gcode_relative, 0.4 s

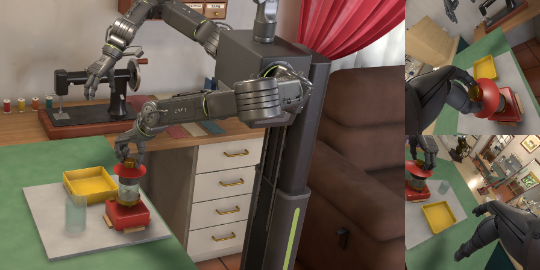R 472 -203 1144, 0 0 -100, 87 49 0, 81, tips 13 -11 103, 20 89 104, 5 90 105, -8 34 56, -18 33 50. L 465 89 1062, 0 2 -100, -49 87 2, 37, tips 12 -15 104, 20 -64 106, 5 -64 105, -8 -34 55, -18 -33 50. Base. Camera 906 1367 1793, -41 -81 -42, -91 40 11

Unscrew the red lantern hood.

T1 G91 G1 X0.1 Y0.6 Z0.1
T2 G91 G1 X-0.3 Y-0.1 Z0.4 A-0.2 B0.1 C-41.5 S37.1
